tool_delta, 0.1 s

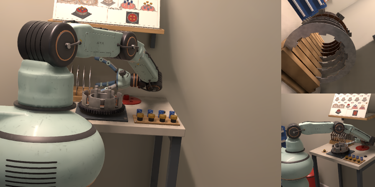R -162 339 1599, -100 4 -3, -5 -50 87, 142, tips 0 -89 143, 77 45 142, -77 44 143. Base. Camera 431, 2 24 97, 100 -9 0

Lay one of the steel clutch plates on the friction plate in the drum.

R495496516502504501500t500500499m500500500 B500500500
